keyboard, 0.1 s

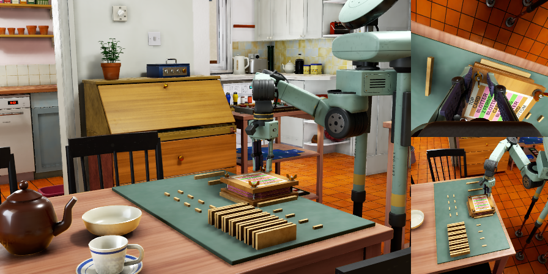R 183 362 1587, 0 100 0, 75 0 -66, 30. Base. Camera 1199, 0 16 99, 100 2 0

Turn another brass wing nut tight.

> r4
